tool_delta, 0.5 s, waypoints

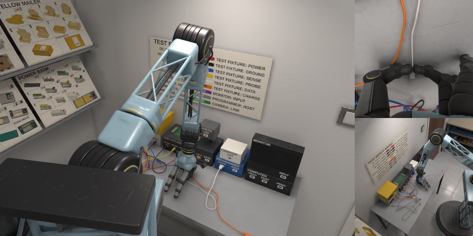R 55 972 1003, -5 100 -8, -60 -9 -80, 0, tips 0 -15 156, 30 115 165, 0 6 158, -30 115 165. Base. Camera 975, 1 52 86, 100 -2 0

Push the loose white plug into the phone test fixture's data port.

R501503471500500500500t500502500i500487508m500498499r500492505 B500500500
